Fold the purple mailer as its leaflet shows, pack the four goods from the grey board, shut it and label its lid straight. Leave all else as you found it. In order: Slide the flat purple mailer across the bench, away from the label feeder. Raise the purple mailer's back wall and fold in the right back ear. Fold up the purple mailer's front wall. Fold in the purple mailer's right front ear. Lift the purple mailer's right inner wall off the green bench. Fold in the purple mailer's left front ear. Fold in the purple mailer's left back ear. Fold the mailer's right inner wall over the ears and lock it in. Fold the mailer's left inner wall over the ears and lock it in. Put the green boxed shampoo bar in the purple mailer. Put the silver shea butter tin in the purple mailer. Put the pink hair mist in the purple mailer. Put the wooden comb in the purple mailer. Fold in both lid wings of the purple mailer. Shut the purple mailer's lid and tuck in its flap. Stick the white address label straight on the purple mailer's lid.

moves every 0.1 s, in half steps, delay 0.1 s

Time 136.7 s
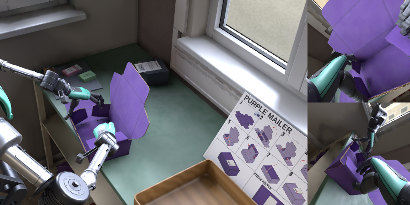C538 R473769523525588541453474585032t515526625i521572625m504573626r488568621l473569609e458702408 L446773569509600505412510453096t516535608i521391622m503376616r487390620l472393600e339716584

L497514497497500505500t499499501i500501501m501512505r500501501l500501501
L498514499t500490507i500506502m501507501r500502501l500503502
Lt500482511i499512503m501508501l500501501
L498512499497498505500t501477512i499515504m501510502r500502500l500501501
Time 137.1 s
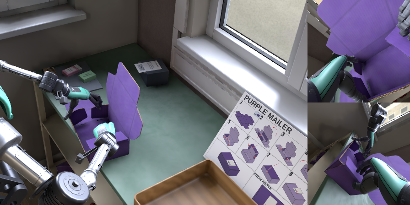C538 R472769523525588541453474585032t515526625i521572625m504573626r488568621l473569609e458702408 L445773569510599506413511453096t515533610i521394624m503383620r488392621l472395602e339716584

Lt500486506i500508502m501508503r500501500
Lt500485505i500508501m500512505r500505500l500503502
L500508500497500503500t500486503i500507500m500511505r500506500l500504502
Lt500485504i500508500m500513506r500507500l500505503
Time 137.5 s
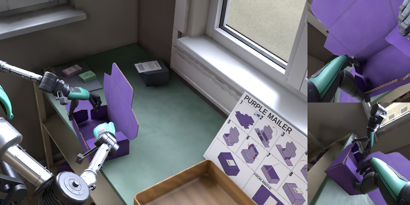C538 R472769523525588541453474585032t515526625i521572626m504573626r488568621l473569609e458702408 L445773569510599506413511452096t515513621i521408628m504387620r488395621l472397603e339717584

L500512500t500485503i500506499m500515505r500506500l500504502
Lt501483502i500506499m500517504r500505500l500504502
L499514502t501480503i500511497m500524502r500507500l500506503
Lt501486504i500507498r500511500l501510503
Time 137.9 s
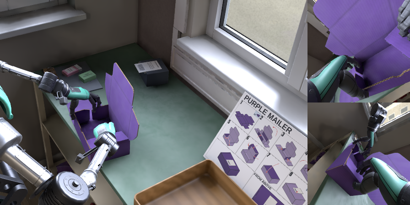C538 R473769523526588541453474585032t515526625i521572626m504573626r488568621l473569609e458702408 L446772568511599506413512452082t514502624i520419627m504390623r488404621l472403606e338717583

Lt501490503i500505499m500522502r500514500l501514503
Lt501505498i501482500m500501500r500498500l500505501
Lt501513497i501476500m500490500r500488500l500491497
Lt501520496i500475499m500484500r500483500l499483494
